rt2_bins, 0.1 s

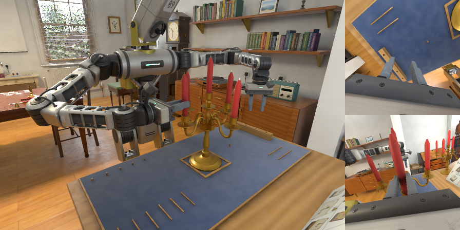R 427 -60 1117, 0 100 5, 100 0 0, 19. L 425 377 1014, 0 0 -100, -66 -75 0, 43. Base. Camera 941 -453 1316, -78 52 -35, 56 83 -1

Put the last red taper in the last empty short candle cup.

0 128 128 126 128 128 128 217 128 128 128 128 128 128 156 128 128 128
